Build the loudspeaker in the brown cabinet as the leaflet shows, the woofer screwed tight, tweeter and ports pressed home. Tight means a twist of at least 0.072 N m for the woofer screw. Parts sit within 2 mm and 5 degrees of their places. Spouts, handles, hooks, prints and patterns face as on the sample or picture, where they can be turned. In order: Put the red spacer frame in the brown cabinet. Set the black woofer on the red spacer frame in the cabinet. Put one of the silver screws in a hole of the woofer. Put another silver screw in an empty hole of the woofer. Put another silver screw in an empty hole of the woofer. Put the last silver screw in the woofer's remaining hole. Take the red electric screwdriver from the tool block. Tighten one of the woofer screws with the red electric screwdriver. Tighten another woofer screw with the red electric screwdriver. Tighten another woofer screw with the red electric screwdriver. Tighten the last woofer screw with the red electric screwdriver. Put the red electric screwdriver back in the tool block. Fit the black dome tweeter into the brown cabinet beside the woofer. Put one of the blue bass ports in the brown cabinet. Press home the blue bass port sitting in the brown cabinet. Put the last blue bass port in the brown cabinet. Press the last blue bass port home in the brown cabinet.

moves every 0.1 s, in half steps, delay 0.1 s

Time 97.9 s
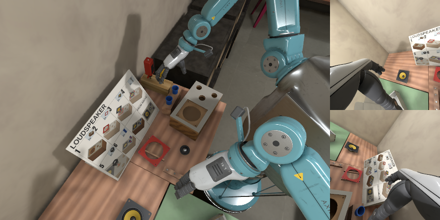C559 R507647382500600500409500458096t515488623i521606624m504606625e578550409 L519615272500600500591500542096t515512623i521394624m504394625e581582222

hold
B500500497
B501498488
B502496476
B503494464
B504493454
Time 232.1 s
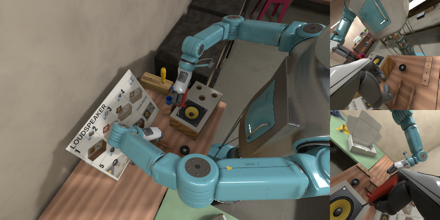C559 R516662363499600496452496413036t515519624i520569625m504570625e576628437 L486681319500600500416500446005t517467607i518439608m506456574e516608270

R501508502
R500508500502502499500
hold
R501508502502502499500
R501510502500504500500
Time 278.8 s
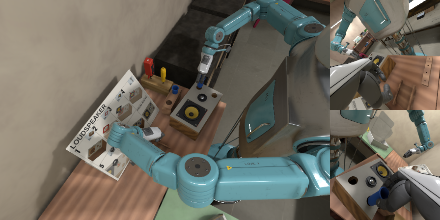C559 R549683408500600500453500412024t515526624i522565625m504565625e619617462 L486681319500600500416500446005t517467607i518439608m506456574e516608270

hold
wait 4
R499502498499500503500
R502508499495500504500
R502512499495500504500
R503514501495500504500
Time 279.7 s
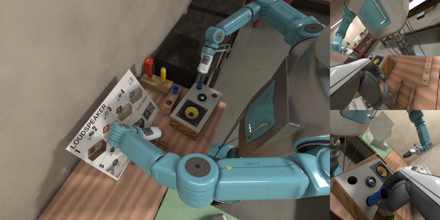C559 R549683407498600499453498411024t516526624i522565625m504565625e619617462 L486681319500600500416500446005t517467607i518439608m506456574e516608270

R500514500
R500514500
hold
hold
R500500500
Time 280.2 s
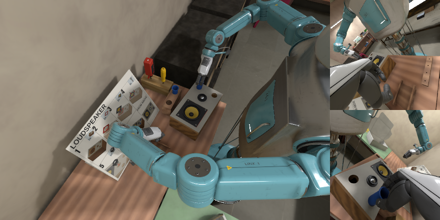C559 R549686407496600497454496412024t516526624i522565625m504565625e620619462 L486681319500600500416500446005t517467607i518439608m506456574e516608270

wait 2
R500510500
R500522500
R500540500
R500550500
R500544500
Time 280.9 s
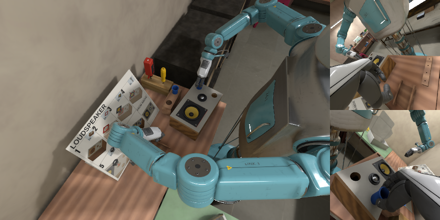C559 R549692407496600497454496412024t516526624i522565625m504565625e619620461 L486681319500600500416500446005t517467607i518439608m506456574e516608270

R500530500t501509498i499494498
R500516500t500503500i500498500m500499500
Rt500499500i500501500m500501500
Rt500499500i500501500m500502500
Rt500498500i500501500m500502500
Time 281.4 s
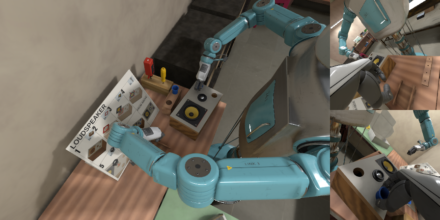C559 R549698407496600497453496412026t516525624i522567625m504567625e618623460 L486681319500600500416500446005t517467607i518439608m506456574e516608270

Rt500497500i500502500m500502500
Rt500493500i500507500m500506500
Rt500491500i500508500m500507500
Rt499490500i500505500
Rt499492500i499502500
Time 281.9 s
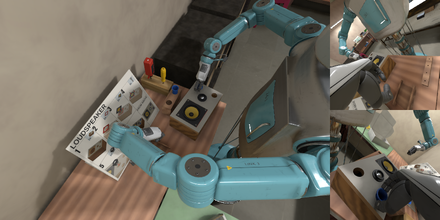C559 R548698407496600497454496412039t516520624i522574625m504574625e618623460 L486681319500600500416500446005t517467607i518439608m506456574e516608270

Rt499501501i499497500m500497500
R500498500502500499500t500510501i500495500m500495500
R500494500503500497500t500512500i500495500m500495500
R499492498504500494500t500506500i500495500m500495500
R497490499t500504500i500495500m500495500
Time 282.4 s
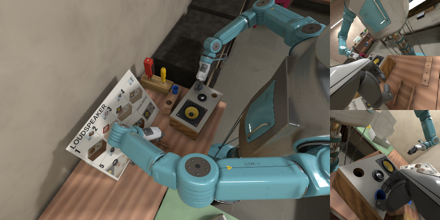C559 R549697407498600499453498412030t515525624i521570625m504570625e618623460 L486681319500600500416500446005t517467607i518439608m506456574e516608270

R499494498501500497500t500502500i500498500m500499500
Rt500501500i500498500m500498500
R500506500t500503499i500497499
R500512500t500508498i500494499m500497499
R500518500t500501500i500499500m500499500
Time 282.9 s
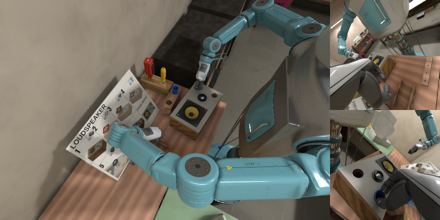C559 R549697407500600500453500412022t515529624i521565625m504566625e617623460 L486681319500600500416500446005t517467607i518439608m506456574e516608270

R500520500t500498501i500502501
R501526502
R503530501t499497501
R503532501t498497501m499501501
hold
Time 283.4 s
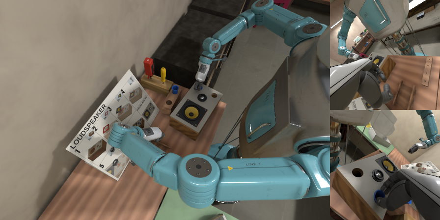C559 R548697407499600500453500412020t517530624i521565626m504564625e616623460 L487681318500600500416500446005t517467607i518439608m506456574e516608270

R505532502m499502501
Rt497497502
Rm501500500
R505526502t496493502i500503500m501503500
R508520503t496492501
R509512505t496491501
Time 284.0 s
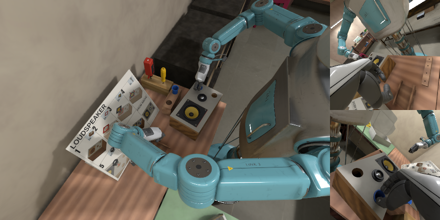C559 R548697407500600501453501412022t516530624i521566626m504566626e615623460 L487681318500600500416500446005t517467607i518439608m506456574e516608270

R509502505498500501500t496490501e508492503
R502496505t497485501i500503500m500503500
R487492501499496503500t500486500i500509500m500509500
R466490498498492501500t502490499i500512499m500512499
R443486495498486501500t503495499
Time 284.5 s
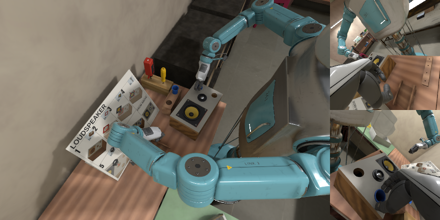C559 R548697408500600500454500411040t512517625i521572626m504572626e616622460 L486681319500600500416500446005t517467607i518439608m506456574e516608270

R419484495500482500500t502499500i500505500
R398484493500478500500
R396488492500478500500
R406496491500480500500e407510447
R428500495500484500500e427504454
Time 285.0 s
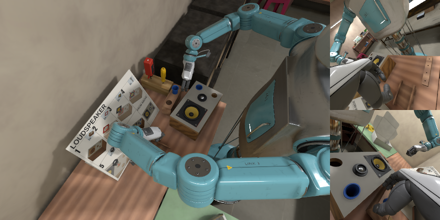C559 R527693406500600499469499405054t515512625i521581626m504581625e596626452 L486681319500600500416500446005t517467607i518439608m506456574e516608270

R451500498501488502500
R475500498
R491500500
hold
R499502503500500500500
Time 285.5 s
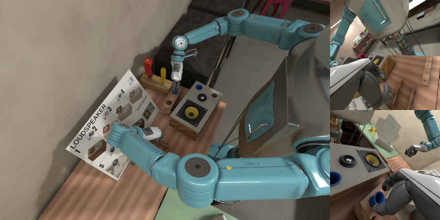C559 R516693405500600499478499402054t515512625i521581626m504581625e584627445 L486681319500600500416500446005t517467607i518439608m506456574e516608270

hold
R500500500
R500500500
R497506499
R496514500
R495524498
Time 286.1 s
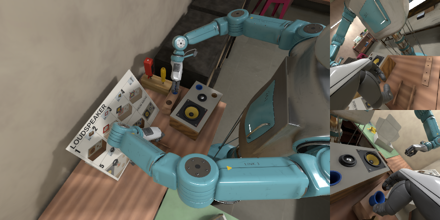C559 R515693405500600499478499402054t515512625i521581626m504581625e584627444 L486681319500600500416500446005t517467607i518439608m506456574e516608270

R496532500502502499500
R497530499
R500520500
R500510500
hold
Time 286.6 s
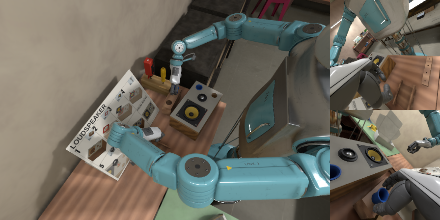C559 R515700405500600500477500403054t515512625i521581626m504581625e583630442 L486681319500600500416500446005t517467607i518439608m506456574e516608270

hold
Rt500504500i500497500m500498501
Rt500506500i500495500m500496501
Rt500506500i500495500m500495500
Rt500505500i500495500m500494500
Rt500504500i500495500m500494500
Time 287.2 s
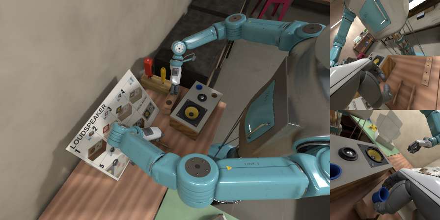C559 R515700405500600500477500403045t515517625i521577626m504578626e583631442 L486681319500600500416500446005t517467607i518439608m506456574e516608270

Rt500504500i500494500m500495500
Rt500504500i500494500m500494500
Rt500505500i500494500m500494500
Rt500505500i500494500m500494500
Rt500506500i500494500m500494500
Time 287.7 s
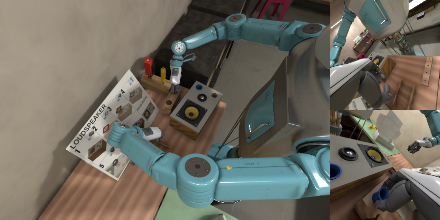C559 R515700405500600500477500403031t516523625i521568626m504569626e583631442 L486681319500600500416500446005t517467607i518439608m506456574e516608270

Rt500501500i500499500m500494500
Rt500504499i500497499m500499499
Rt500510497i499494498m500499498
Rt501513497i499492498m500498498
Rm500497499
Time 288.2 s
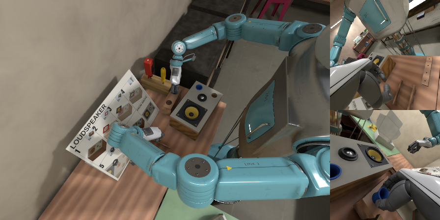C559 R515700405500600500477500403026t515525625i521566626m504565625e583631442 L486681319500600500416500446005t517467607i518439608m506456574e516608270

Rt501510498m500496499
Ri500491498
hold
Rt501511498
hold
R500494500
